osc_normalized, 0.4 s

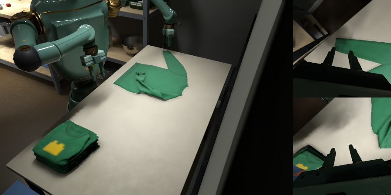R 347 -60 174, 25 0 -97, -1 100 0, 43. L 184 641 81, 1 1 -100, 86 -51 0, 41. Base. Camera 1159 -488 763, -57 53 -63, 68 73 1

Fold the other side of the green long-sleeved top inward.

[0.000, 0.000, 0.000, 0.000, 0.000, 0.000, 0.22, -0.018, 0.032, -0.153, 0.000, 0.000, 0.000, 0.34, 0.000, 0.000, 0.000]
